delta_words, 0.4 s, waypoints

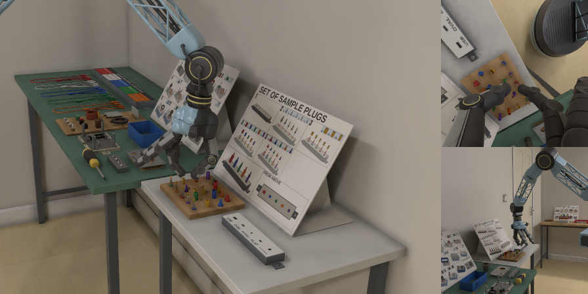R -63 569 1324, -13 99 1, -99 -13 10, 12, tips 0 -19 175, 30 122 159, 0 17 178, -30 122 159. Camera 676, 1 36 93, 100 -3 0

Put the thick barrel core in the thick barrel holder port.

R down 20 away 4 cw 2 open 1t500501499i500503497m500500500r500503497
